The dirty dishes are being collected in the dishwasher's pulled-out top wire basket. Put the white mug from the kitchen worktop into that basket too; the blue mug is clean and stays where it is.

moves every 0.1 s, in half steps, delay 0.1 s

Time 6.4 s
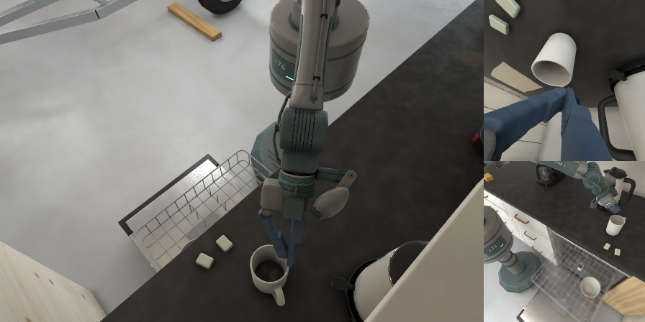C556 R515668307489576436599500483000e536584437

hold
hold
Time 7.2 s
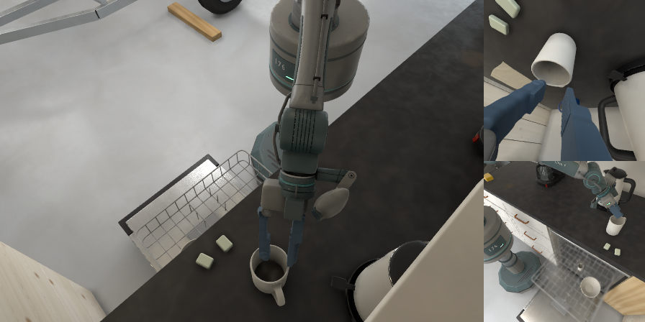C556 R515668307489576436599500483033e536584437

R516522496500498500500
R516536490
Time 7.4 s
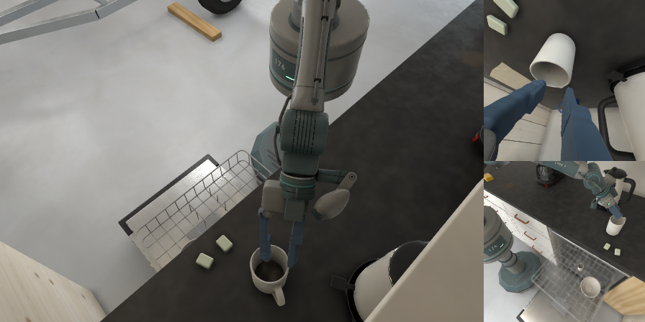C556 R516670306489576436599500484033e536585436

R509540489
R501538493497500500500
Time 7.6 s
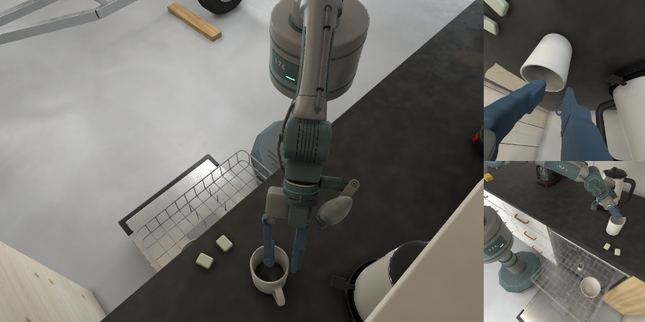C556 R517674305490576436599500484033e537588435

R497530497
R494522500
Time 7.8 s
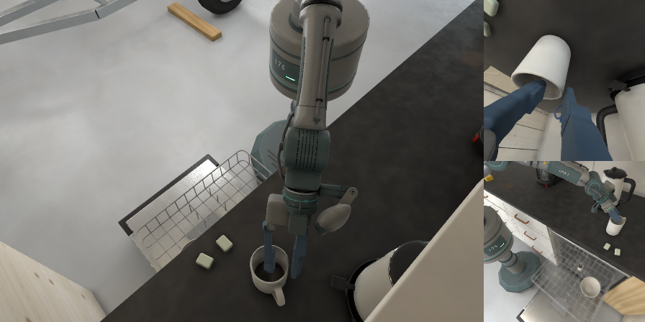C556 R517679304490576436599500484033e537591433

R494516500
R496508501
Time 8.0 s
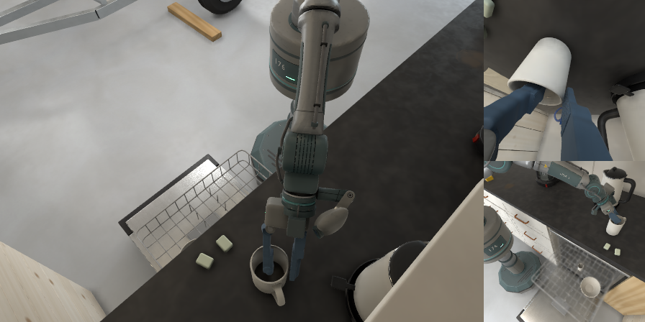C556 R517681303490576435599500484033e537592432

hold
hold
